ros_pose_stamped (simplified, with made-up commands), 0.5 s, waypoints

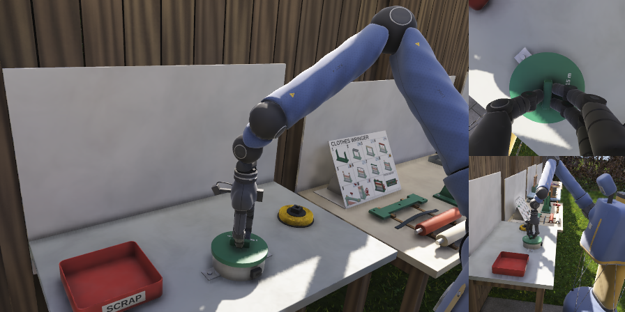R 644 -73 86, 0 0 -100, 45 -89 0, 10, tips 0 -16 176, 15 17 178, -15 16 178. Base. Camera 173 678 652, 53 -78 -35, -81 -58 6
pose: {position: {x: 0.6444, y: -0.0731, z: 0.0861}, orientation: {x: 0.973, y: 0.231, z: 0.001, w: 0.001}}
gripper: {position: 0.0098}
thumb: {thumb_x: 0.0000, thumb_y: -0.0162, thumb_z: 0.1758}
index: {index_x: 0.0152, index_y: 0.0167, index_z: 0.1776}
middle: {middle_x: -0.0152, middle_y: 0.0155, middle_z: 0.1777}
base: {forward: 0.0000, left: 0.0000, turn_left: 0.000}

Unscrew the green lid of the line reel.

pose: {position: {x: 0.6449, y: -0.0730, z: 0.0888}, orientation: {x: 0.783, y: 0.622, z: 0.002, w: 0.001}}
gripper: {position: 0.0000}
thumb: {thumb_x: 0.0000, thumb_y: 0.0074, thumb_z: 0.1637}
index: {index_x: 0.0152, index_y: -0.0023, index_z: 0.1693}
middle: {middle_x: -0.0152, middle_y: -0.0028, middle_z: 0.1703}
